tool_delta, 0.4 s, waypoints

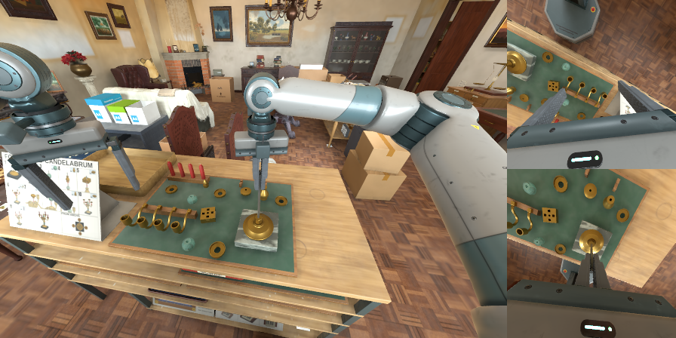R 19 346 378, 0 100 0, 100 0 10, 7. L -366 296 292, 0 100 0, -89 0 -46, 128. Base. Camera 1444, 0 60 80, 100 0 0

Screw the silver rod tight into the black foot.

R500500500500500613493 L500500500 B500500500
